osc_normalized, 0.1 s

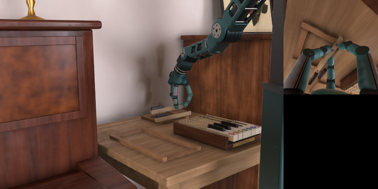R 603 201 63, 0 0 -100, -84 -54 0, 27, tips 0 -9 153, 24 14 153, -24 14 153. Base. Camera -845 481 371, 98 -7 -17, -8 -100 -2

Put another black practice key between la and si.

[-0.011, -0.007, 0.026, -0.002, 0.000, 0.014, 0.83, 0.000, 0.000, 0.000, 0.000, 0.000, 0.000, 0.000, 0.000, 0.000, 0.000, 0.000, 0.000]
